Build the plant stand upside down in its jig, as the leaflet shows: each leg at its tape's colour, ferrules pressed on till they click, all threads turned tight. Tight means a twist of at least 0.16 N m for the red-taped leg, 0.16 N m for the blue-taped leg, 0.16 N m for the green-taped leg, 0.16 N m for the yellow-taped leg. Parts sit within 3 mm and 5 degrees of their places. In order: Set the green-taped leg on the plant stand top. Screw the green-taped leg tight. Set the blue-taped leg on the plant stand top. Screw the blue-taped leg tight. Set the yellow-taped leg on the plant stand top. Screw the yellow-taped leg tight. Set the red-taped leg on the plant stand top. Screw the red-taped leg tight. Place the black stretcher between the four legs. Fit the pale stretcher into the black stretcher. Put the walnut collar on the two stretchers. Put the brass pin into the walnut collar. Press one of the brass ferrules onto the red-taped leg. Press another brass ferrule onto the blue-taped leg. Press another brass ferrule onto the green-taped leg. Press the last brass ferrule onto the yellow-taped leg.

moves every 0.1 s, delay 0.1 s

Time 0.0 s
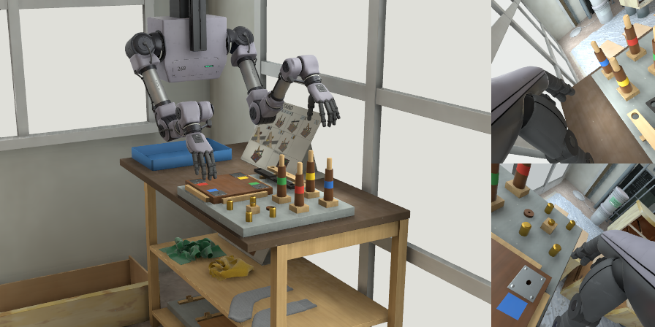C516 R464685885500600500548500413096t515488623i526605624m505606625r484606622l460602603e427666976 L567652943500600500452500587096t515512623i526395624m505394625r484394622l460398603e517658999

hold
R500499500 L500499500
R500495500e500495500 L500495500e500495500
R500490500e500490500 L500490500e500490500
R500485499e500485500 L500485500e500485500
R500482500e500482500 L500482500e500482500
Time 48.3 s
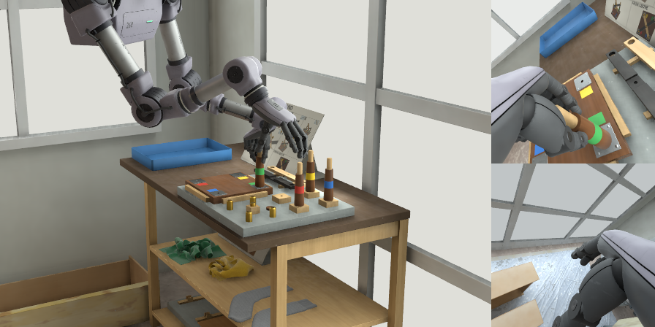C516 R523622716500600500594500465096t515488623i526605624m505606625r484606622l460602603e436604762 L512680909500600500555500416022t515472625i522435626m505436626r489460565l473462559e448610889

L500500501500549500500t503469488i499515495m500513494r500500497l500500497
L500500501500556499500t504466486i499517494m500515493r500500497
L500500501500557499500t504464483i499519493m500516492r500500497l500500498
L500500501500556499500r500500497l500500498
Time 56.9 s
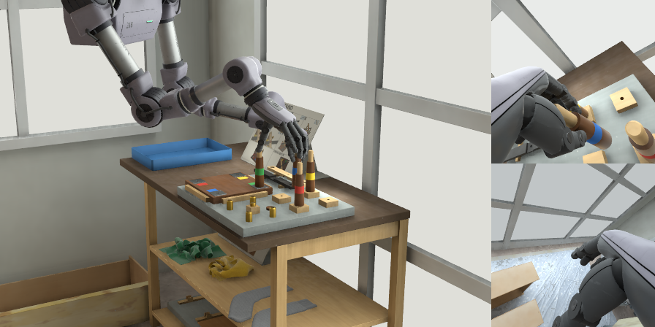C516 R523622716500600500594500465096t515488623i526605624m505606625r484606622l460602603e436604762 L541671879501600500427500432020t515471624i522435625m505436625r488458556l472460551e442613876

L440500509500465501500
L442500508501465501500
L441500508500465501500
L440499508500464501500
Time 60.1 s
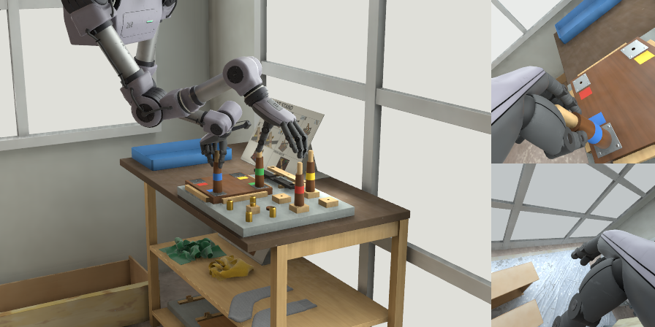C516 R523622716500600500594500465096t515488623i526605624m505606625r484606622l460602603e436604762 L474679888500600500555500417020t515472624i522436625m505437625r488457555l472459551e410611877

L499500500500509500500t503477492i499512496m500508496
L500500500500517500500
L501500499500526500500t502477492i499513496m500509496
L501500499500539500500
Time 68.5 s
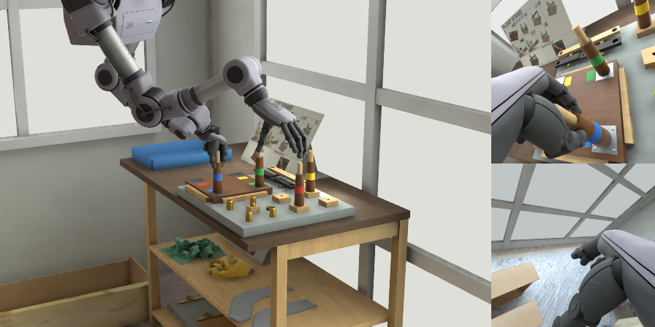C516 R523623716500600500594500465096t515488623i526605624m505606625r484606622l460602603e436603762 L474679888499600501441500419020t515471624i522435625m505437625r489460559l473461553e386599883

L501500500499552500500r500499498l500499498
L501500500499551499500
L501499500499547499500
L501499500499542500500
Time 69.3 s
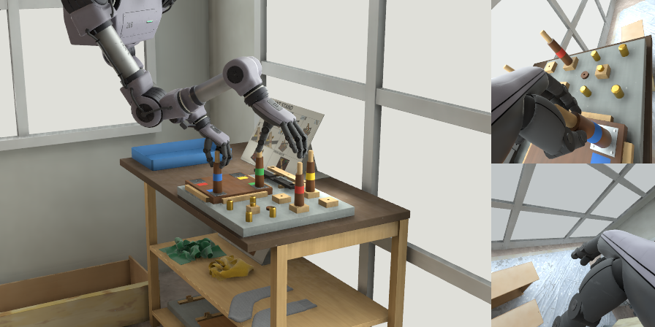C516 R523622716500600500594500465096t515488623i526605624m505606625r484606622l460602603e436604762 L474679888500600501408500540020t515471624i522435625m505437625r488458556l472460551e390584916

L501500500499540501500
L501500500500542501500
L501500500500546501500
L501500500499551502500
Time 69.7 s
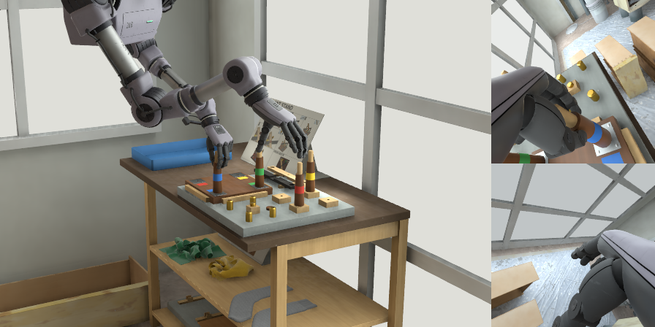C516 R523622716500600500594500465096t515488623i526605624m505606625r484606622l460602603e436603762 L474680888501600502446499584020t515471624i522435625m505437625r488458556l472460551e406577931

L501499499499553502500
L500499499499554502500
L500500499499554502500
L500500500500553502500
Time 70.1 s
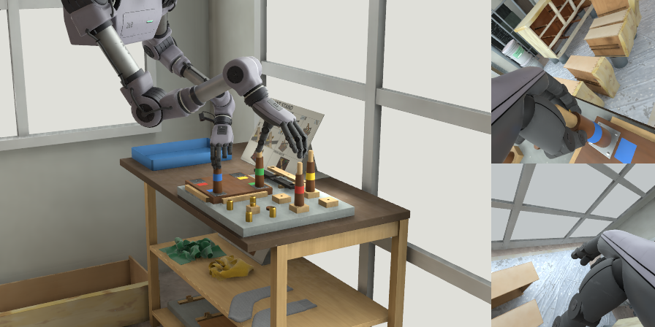C516 R523623717500600500594500465096t515488623i526605624m505606625r484606622l460602603e436604762 L475679888501600501518499598020t515471624i522435625m505437625r488458556l472460551e422581933

L500500500500553501500
L500500500501554501500
L500500500501552501500
L500500499501550501500
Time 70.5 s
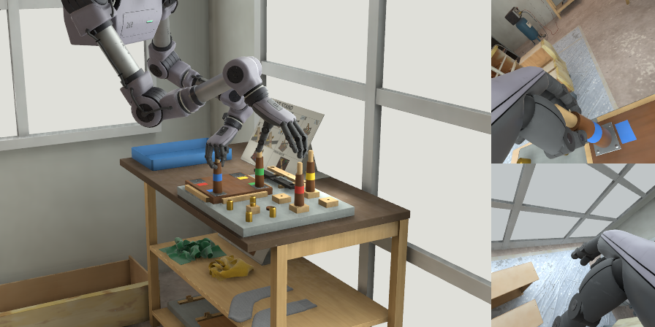C516 R523622716500600500594500465096t515488623i526605624m505606625r484606622l460602603e436604762 L475679888501600499577499564020t515471624i522435625m505437625r488458556l472460551e427597918

L500499499502533502500
L500499499502514502500
hold
hold
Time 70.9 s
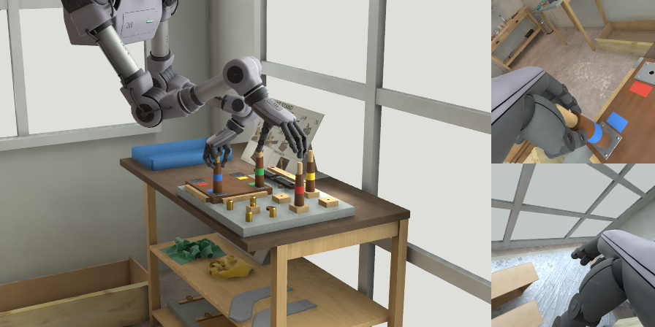C516 R523622716500600500594500465096t515488623i526605624m505606625r484606622l460602603e436604762 L475679888500600500599500512020t516471624i522435625m505437625r488458556l472460551e426606902

L500499500501499500500t500484496i499509498m500506498r500499500
L500500500500495500500t500494498i500503499m500502499
L500500500500485500500t500501500i500500499m500500499r500501500
L500500500500473500500i500499500m500500499r500501500
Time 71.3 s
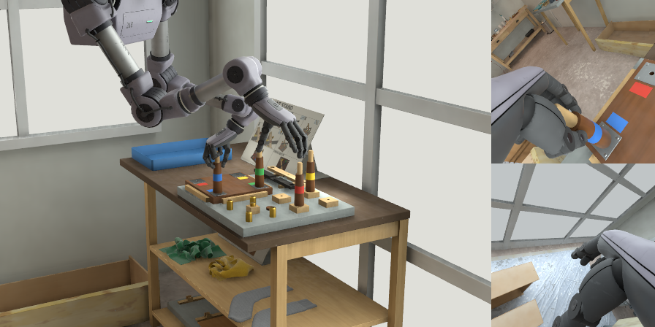C516 R523622716500600500594500465096t515488623i526605624m505606625r484606622l460602603e436604762 L475679888500600500599500514021t515471624i522435625m505436625r488457556l472460551e426606903

L500500500500459499500m500499500
L500499501500449499500t501500500i500499500
L499499501499444500500t501502500i500498500m500497501
L499499500499443500500t500505500i500495500m500494500r500501503l500501502
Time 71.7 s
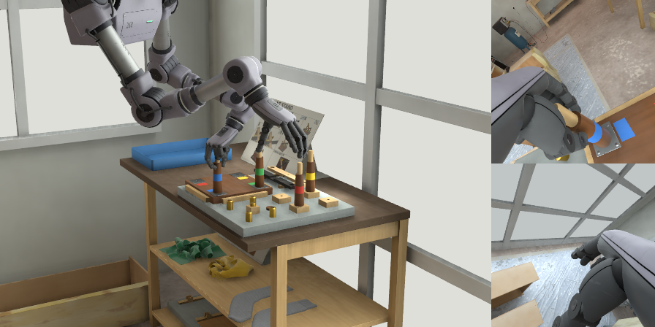C516 R523622716500600500594500465096t515488623i526605624m505606625r484606622l460602603e436604762 L475680888500600502577499564025t515473624i522433625m505435625r488458556l472460551e426596919

L500499500499443499500t500505500r500501505l500501504
L500499501499443499500t499503500i500498500r500501505l501502505
L500500501499443499500r500501506l500501505
L499500500499444499500r500500505l500501504
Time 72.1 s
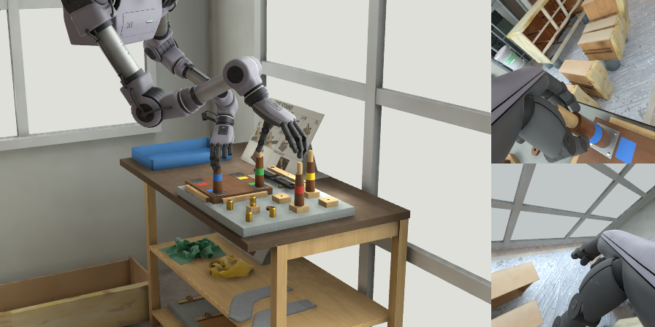C516 R523622716500600500594500465096t515488623i526605624m505606625r484606622l460602603e436604762 L475679888499600502505498600035t515478624i523428625m505429625r489460560l473462555e421580934

L499500500500448498500t500499500r500500504l500500503
L499500500500453498500
L500500499500457498500l500500501
L500500499500459498500
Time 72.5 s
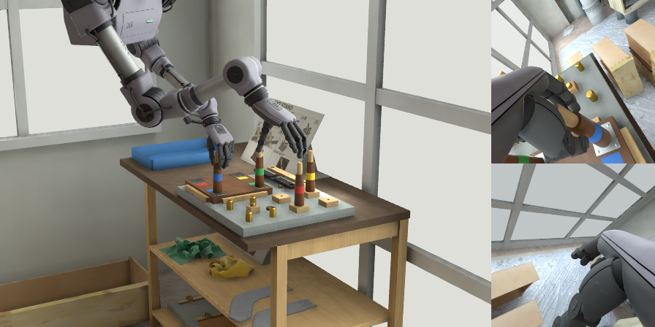C516 R523622716500600500594500465096t515488623i526605624m505606625r484606622l460602603e436604762 L475679889499600501442499581034t515478624i523429625m505429625r489460565l473463559e403578930

L499500499501461499500
L499500499501463499500
L500500499501462499500
L500501499501462499500
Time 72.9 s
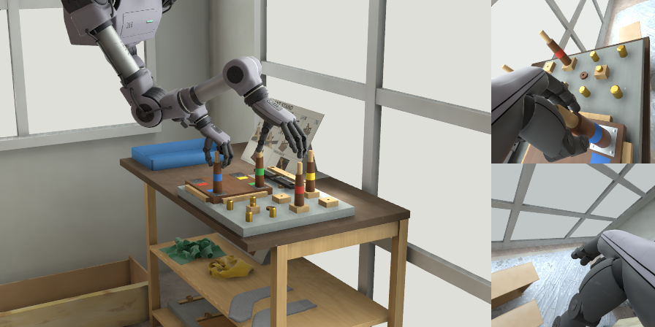C516 R523622716500600500594500465096t515488623i526605624m505606625r484606622l460602603e436604762 L474679888499600500404499529034t515477624i523429625m505429625r489460566l473463559e388584914

L500501499501457499500
L500501500501450499500
L501500500501445499500
L501500499501444499500
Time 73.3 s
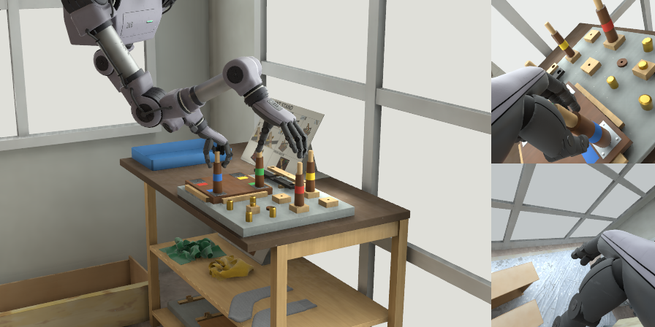C516 R523623716500600500594500465096t515488623i526605624m505606625r484606622l460602603e436604762 L474679888499600499406499466034t515477624i523429625m505429625r489460566l473463559e383591898

L501500499501443500500
L500500500501443501500
L500500500501444501500
L500500500501443501500
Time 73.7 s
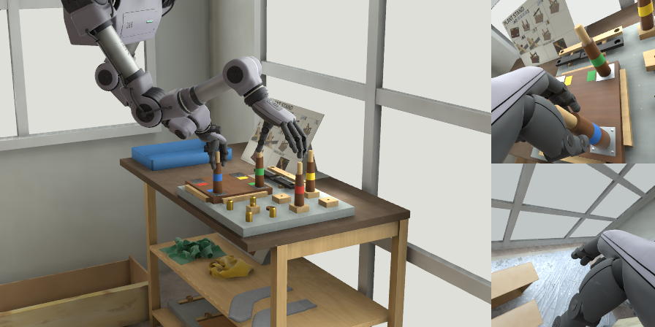C516 R523622716500600500594500465096t515488623i526605624m505606625r484606622l460602603e436604762 L475679888501600499461500408034t515477624i523429625m505429625r489460566l473463559e389601880

L500500499501444501500
L500499500501443502500
L500499500500455502500
L501499500500478502500
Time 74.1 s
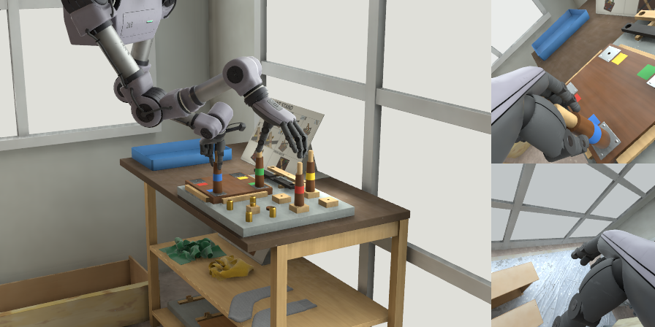C516 R523622716500600500594500465096t515488623i526605624m505606625r484606622l460602603e436604762 L474679888502600500541500409034t515477624i523429625m505429625r489460566l473463559e406610876

L499500500500494502500
hold
hold
Lt500498500i500503500m500502500
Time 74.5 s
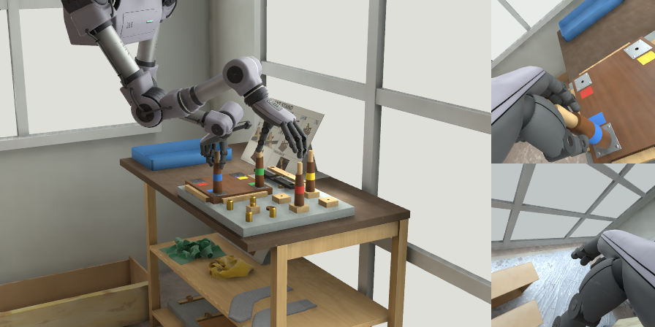C516 R523622716500600500594500465096t515488623i526605624m505606625r484606622l460602603e436604762 L474679888500600501558500419034t515477624i523429625m505429625r489460566l473463559e411611877

Lt500494500i499507500m500506500
L500500500500501500500t500491500i500505500m500509500
Lt500497500i500505500m500504500
L500500500500502500500t500502500i500505500m500504500
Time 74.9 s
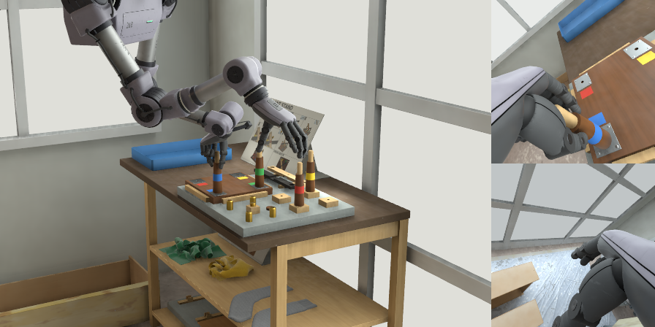C516 R523622716500600500594500465096t515488623i526605624m505606625r484606622l460602603e436604762 L475679888500600501558501418024t515473624i522434625m505434625r489460566l473463559e412611877

L500501500500504500500t501492498i500504499m500503499r500500499
L500501499500511500500t502482495i499507497m500506497r500500497l500500498
L500500499500521500500t502474492i499510496m500509496
L500500500500537500500t502477492i499511496r500500497l500500497
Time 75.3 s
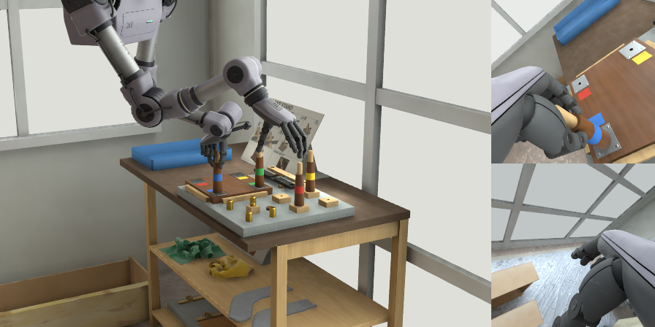C516 R523622716500600500594500465096t515488623i526605624m505606625r484606622l460602603e436604762 L475679888500600501554501416022t515473624i522436625m505436625r489460565l473463559e410611876

L500500501500550500500i499512497m500511496r500500497
L499500501500556500500l500500498
L499500501500557499500r500500497l500500498
L500500501500558499500
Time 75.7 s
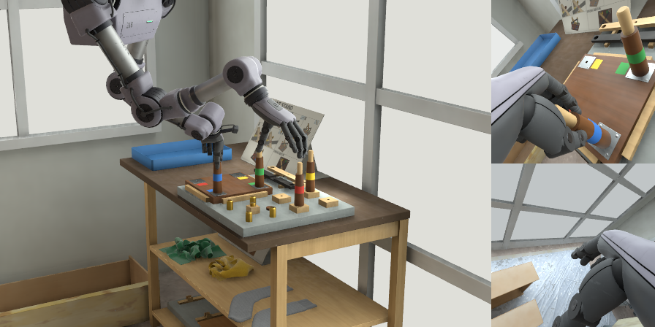C516 R523622716500600500594500465096t515488623i526605624m505606625r484606622l460602603e436604762 L475679888499600500499500400020t515471624i522436625m505436625r489460561l473463556e396605876

L500500501499557499500t501477492m500510496r500499497l500499498
L500500501499557500500
L500500501499557500500r500499498l500499498
L500500501499555499500
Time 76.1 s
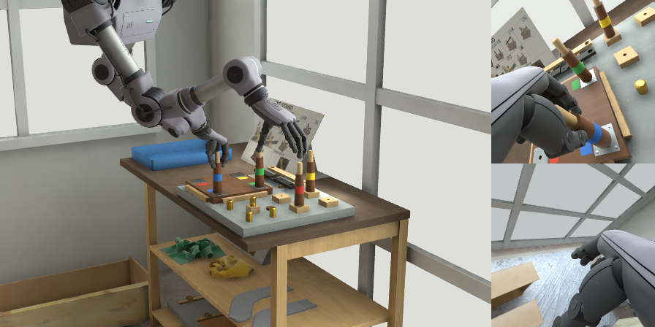C516 R523622716500600500594500465096t515488623i526605624m505606625r484606622l460602603e436603762 L475679888499600500425500433020t516471624i522436625m505437625r488459558l473462554e384595890

L500500501499552499500
L500500501499547500500r500498499l500499499
L500500501499541500500
L501500501500539500500
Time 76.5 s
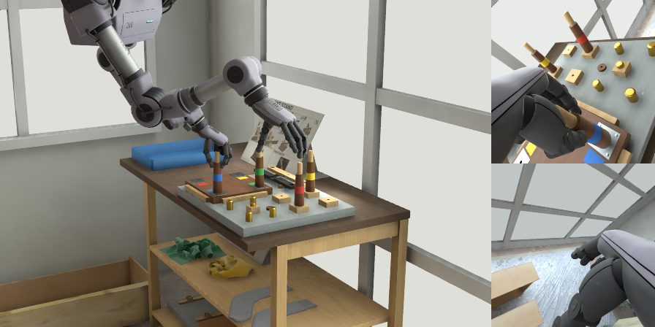C516 R523623716500600500594500465096t515488623i526605624m505606625r484606622l460602603e436604762 L474679888500600501400500505020t515471624i522436625m505437625r488458556l473461552e386586909

L501500501500537500500
L501500501500538501500
L501500501500540501500
L501500501499543501500
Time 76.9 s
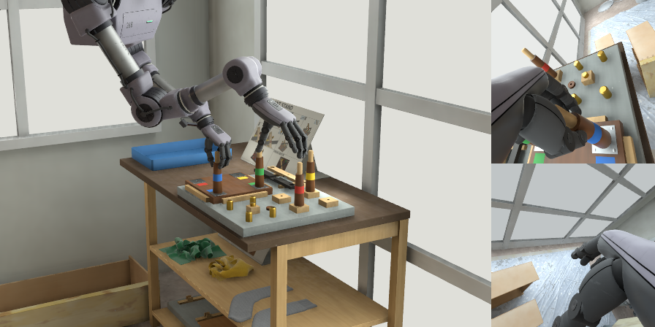C516 R523622716500600500594500465096t515488623i526605624m505606625r484606622l460602603e436603762 L474680888500600501422500563020t515471624i522436625m505437625r488457556l472460551e396581924

L501500501499547501500
L501500500499550501500
L501500500500555501500
L501500500500557501500
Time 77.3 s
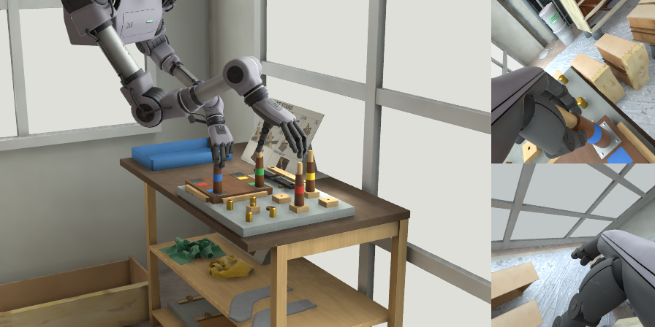C516 R523622716500600500594500465096t515488623i526605624m505606625r484606622l460602603e436604762 L474680888500600501478499598020t515471624i522436625m505437625r488457556l472460551e416577935

L501500500499557502500
L501500500500557502500
L501500499500558501500
L501500499500557501500
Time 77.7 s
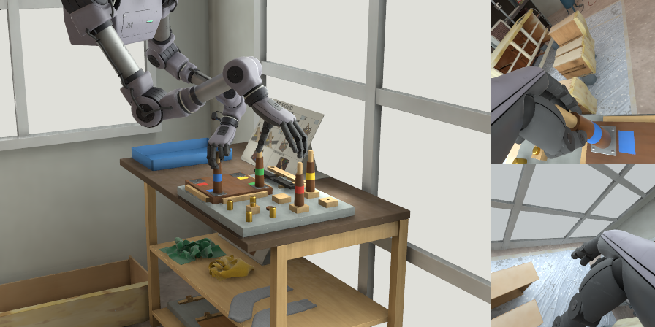C516 R523623716500600500594500465096t515488623i526605624m505606625r484606622l460602603e436604762 L474680888500600500548500588020t515471624i522436625m505436625r488457556l472460551e425589926

L501500499501558501500
L501500499501546501500
L500500498501526501500
L500500499
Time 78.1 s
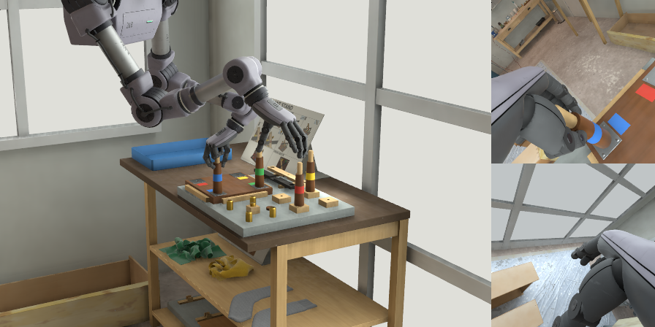C516 R523622716500600500594500465096t515488623i526605624m505606625r484606622l460602603e436604762 L475680888500600499598500518020t515471624i522436625m505437625r488457556l472460551e427605905

hold
hold
L500500499501499500500t500487497i500506498m500506498
L500500499500495500500t500499500i500501500m500501500
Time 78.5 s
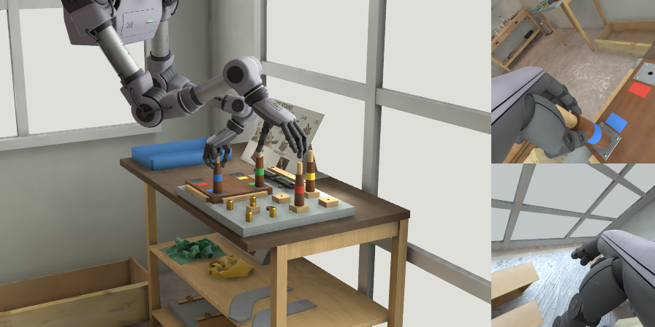C516 R523622716500600500594500465096t515488623i526605624m505606625r484606622l460602603e436604762 L475680888500600500599500512020t515471624i522436625m505436625r488457556l472460551e426606902

L500500499500485500500t500501500i500499500m500499500
L500500499500473500500
L500500500500460499500t500500499i500499500m500499500
L500500501499449499500t500500499
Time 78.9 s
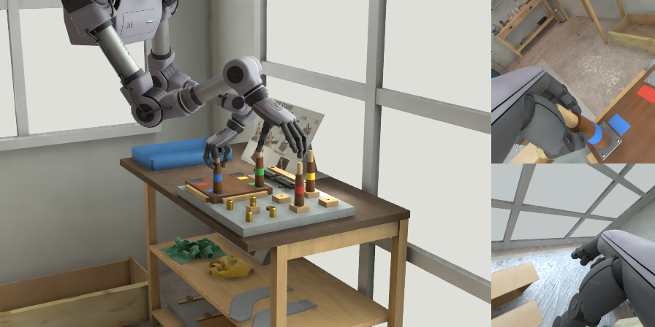C516 R523622716500600500594500465096t515488623i526605624m505606625r484606622l460602603e436604762 L475680888500600501595500532024t515474624i522434626m505435625r488457556l472460551e427603908

L500500501499445500500t501504500i500496500m500495500
L500499500499442500500t500505500i501494499m500494500r500502504l500501503
L499499500499443499500t500504501i500496500r500503506l500501504
L499499501499443499500t500501500r500502507l500501505
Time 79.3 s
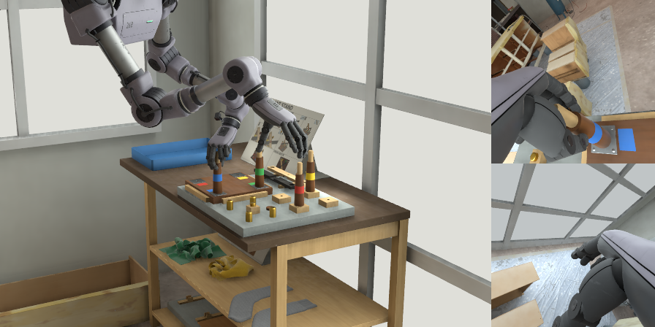C516 R523622716500600500594500465096t515488623i526605624m505606625r484606622l460602603e436604762 L475680888499600501546499589031t515477624i523430625m505431625r488457556l472461552e425588927

L500500500499444499500r500501506l500501505
L500500500499444499500t500499500
L499500500500450498500r500500502
L499500500500454498500r500500501l500500501
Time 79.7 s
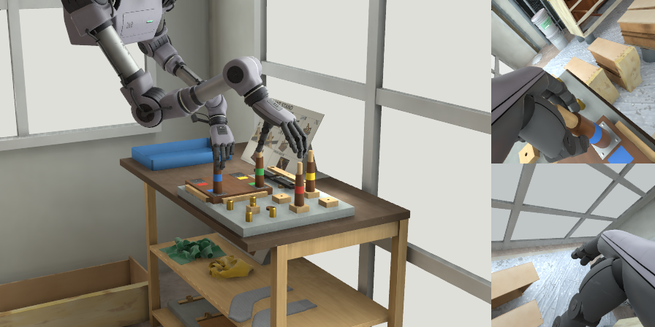C516 R523622716500600500594500465096t515488623i526605624m505606625r484606622l460602603e436604762 L475680888498600501466499594034t515478624i523428626m505429625r489460565l473462558e414577934

L500500499500457498500r500500501
L500500500500460499500
L499500499501462499500
L499500500501462499500
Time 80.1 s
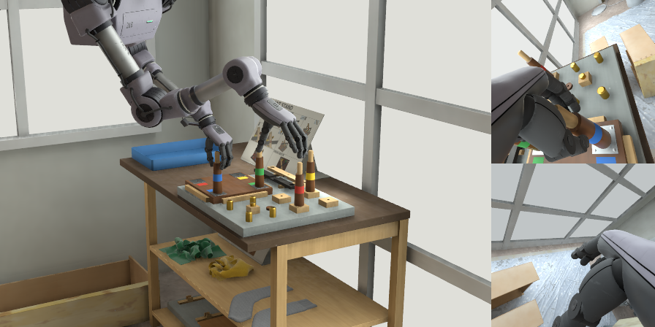C516 R523622716500600500594500465096t515488623i526605624m505606625r484606622l460602603e436604762 L475680888499600500417499556034t515477624i523428626m505429625r489460566l473462559e395581922

L499500499501462499500
L500500499501461499500
L501501499501457499500
L501501499501451499500
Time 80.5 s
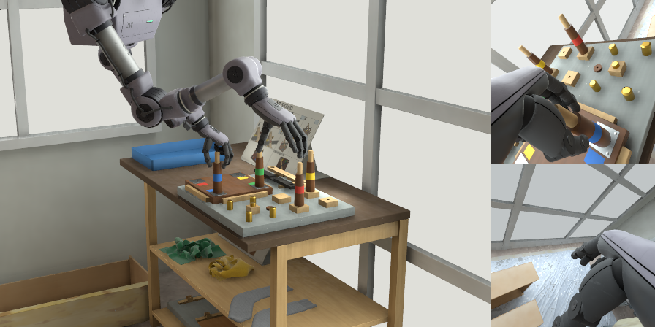C516 R523622716500600500594500465096t515488623i526605624m505606625r484606622l460602603e436604762 L474679888499600500400499503034t515477624i523428626m505429625r489460566l473462559e385587907

L501500500501446499500
L500500500501444499500
L500500500502444500500
L500500500502445501500
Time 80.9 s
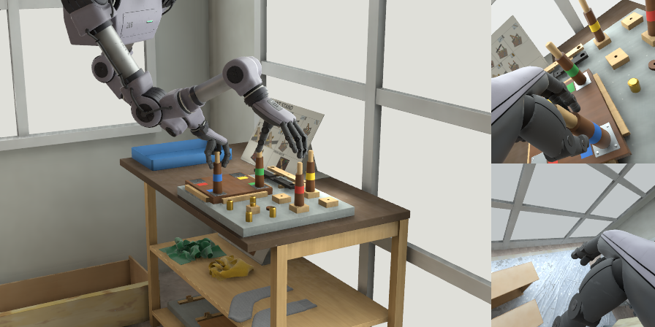C516 R523622716500600500594500465096t515488623i526605624m505606625r484606622l460602603e436604762 L474680888500600499419499441034t515477624i523428626m505429625r489460566l473462559e384596888

L501499499501444501500
L501500500501444501500
L500500500501444501500
L500500500501445501500
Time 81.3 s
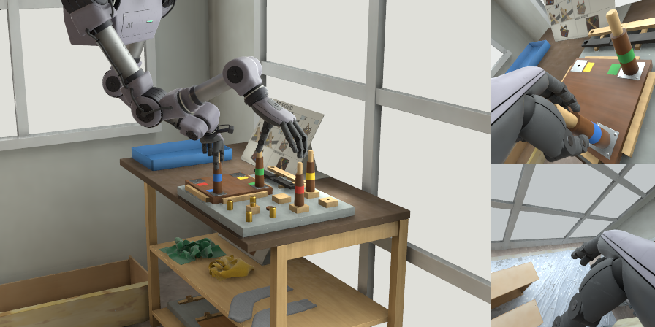C516 R523622716500600500594500465096t515488623i526605624m505606625r484606622l460602603e436604762 L475680888501600499498500400034t515477624i523428626m505429625r489460566l473462559e397606876

L500499500501457501500
L501499500500479502500
L499499500500494502500
hold
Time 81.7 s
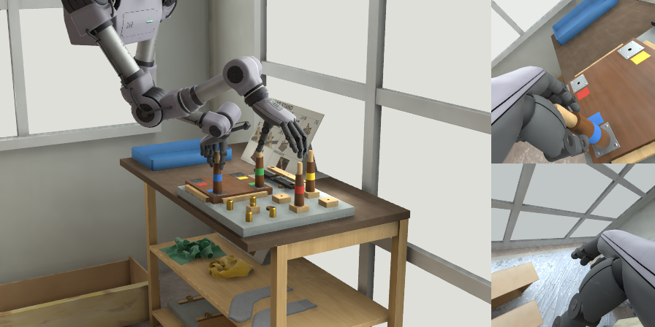C516 R523622716500600500594500465096t515488623i526605624m505606625r484606622l460602603e436604762 L475680888501600500554500416034t515477624i523428626m505429625r489460566l473462559e410611876

L500500500
Lt500497500i500505499m500503500
Lt500494500i499506499m500507500
Lt500491500i499506500m500505500
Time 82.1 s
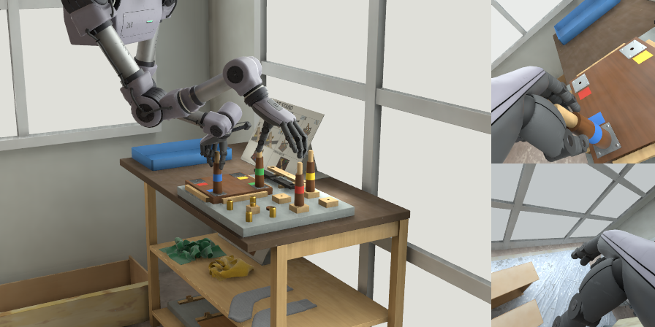C516 R523622716500600500594500465096t515488623i526605624m505606625r484606622l460602603e436604762 L475679888500600501554501416032t515477624i523430625m505429625r489460566l473462559e411611876

L500500500500501500500t500496500m500505500
Lt500501500i500499500m500501500
L500501500500502500500t501492497i500504498m500504498r500500499l500500499
L500501500500507500500t502482494i499508497m500508496r500500497l500500497
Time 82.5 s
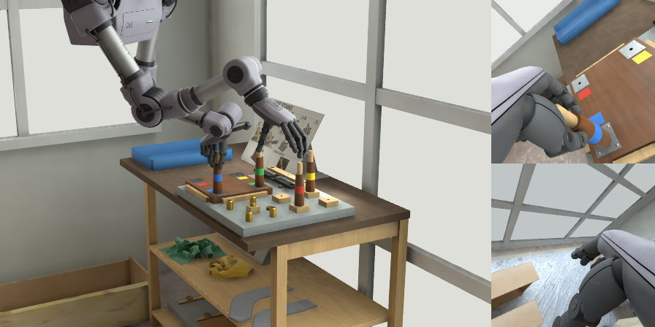C516 R523622716500600500594500465096t515488623i526605624m505606625r484606622l460602603e436604762 L474679888500600501554501416024t515473625i522434626m505435625r489460566l473462559e410611876

L500500500500516500500t502480494i499509498m500508497
L500500500500529500500m500508497r500500497l500500498
L500500501500543500500i499510497m500509497r500500497l500500498
L500500501500553500500t501480494l500500498
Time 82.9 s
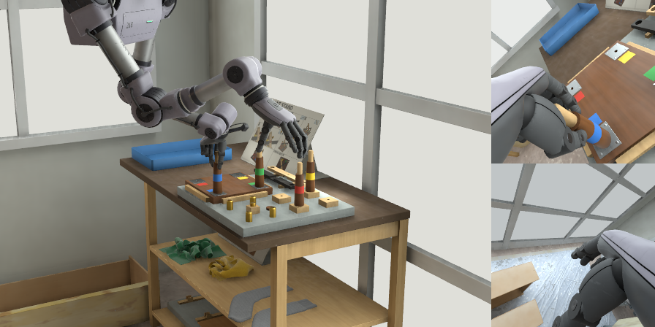C516 R523622716500600500594500465096t515488623i526605624m505606625r484606622l460602603e436604762 L475680888500600501532501405021t516471624i522434625m505436625r489460563l473462556e405609875

L500500501500557499500t501479493i499511497m500510497r500500497l500500498
L500500500499558499500m500509496l500499498
L500500500499556499500r500499497l500499498
L500500501499556499500
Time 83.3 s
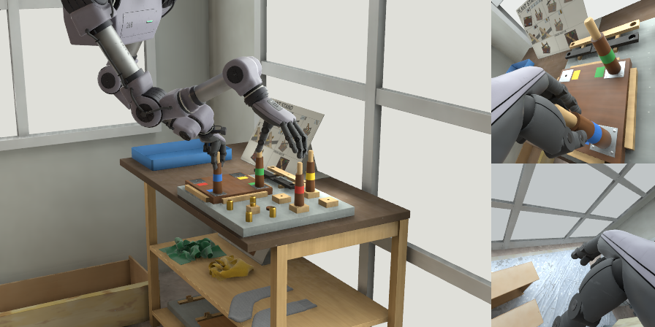C516 R523622716500600500594500465096t515488623i526605624m505606625r484606622l460602603e436603762 L475680888499600501455500411020t515471624i522435625m505436625r489460559l473462554e389601880

L500500500499558500500t502478493r500499498l500499498
L500500500499555500500
L500500500499551499500
L500500500499547499500r500499499l500499499
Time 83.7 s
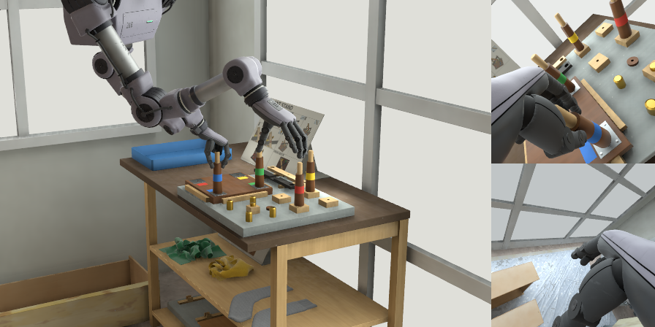C516 R523623716500600500594500465096t515488623i526605624m505606625r484606622l460602603e436603762 L474680888499600501407499463020t515471624i522435625m505436624r488459557l472461552e383591898

L501500501499542500500
L501500501499539500500
L501500500499537500500
L501500500500537501500
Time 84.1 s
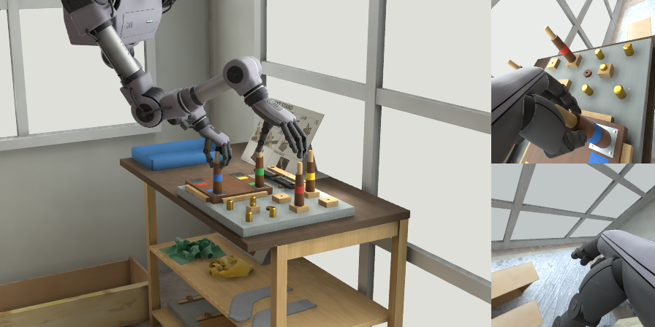C516 R523622716500600500594500465096t515488623i526605624m505606625r484606622l460602603e436603762 L474680888500600500406500535020t515471624i522435625m505436624r488458556l472460551e389584914

L501500500500540501500
L501500500500542501500
L501500500499545501500
L501500499499550501500
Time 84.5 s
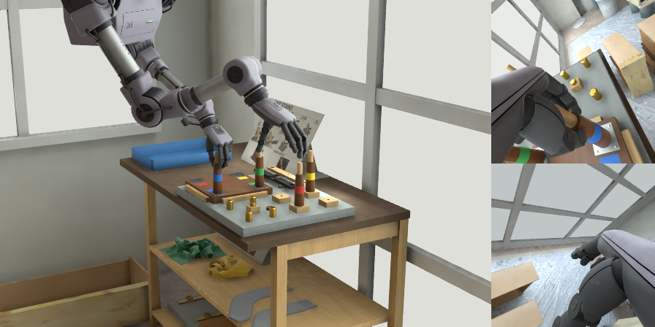C516 R523623716500600500594500465096t515488623i526605624m505606625r484606622l460602603e436603762 L474680888500600501440499580020t515471624i522435625m505436624r488458556l472460551e404578930

L501500499499554502500
L500500499499556502500
L500500499499556501500
L500500499500557501500
